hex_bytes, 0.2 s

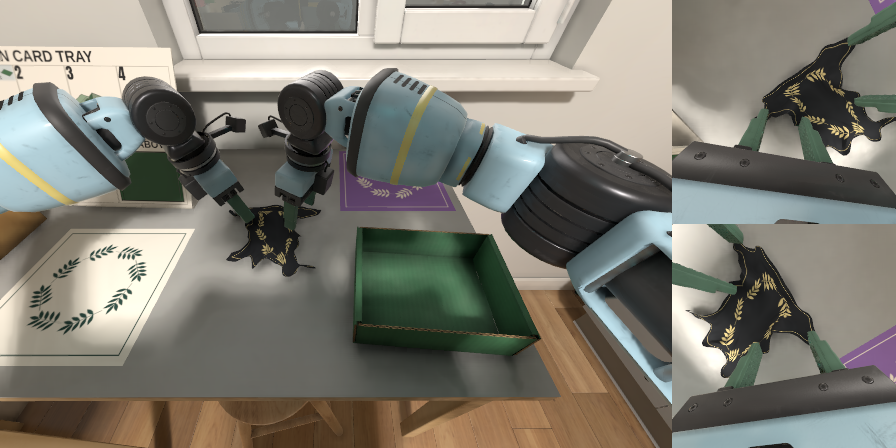R -69 335 363, -19 98 8, 40 0 92, 64. L -187 336 370, 21 97 16, 64 -1 -76, 44. Base. Head 0 46. Camera 1154, 0 72 70, 100 0 0

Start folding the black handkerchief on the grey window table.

8008008008008008006A28038057FE8097FD7F89A5800800800800800
